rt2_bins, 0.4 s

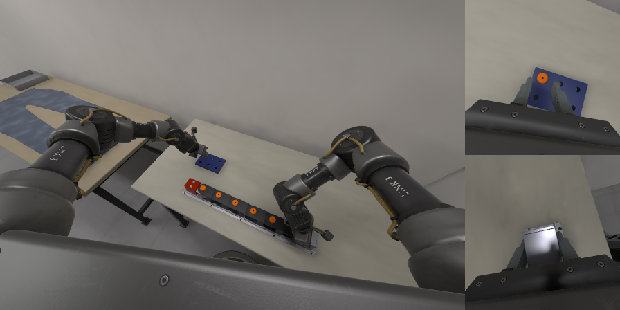R 281 -290 36, -16 -50 -85, -95 31 0, 52. L 648 244 71, 47 -10 -88, -21 -98 0, 39. Base. Camera 124 9 746, 61 7 -79, 12 -99 0

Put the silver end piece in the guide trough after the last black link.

0 130 136 128 128 128 128 163 128 128 128 128 128 128 166 128 128 128
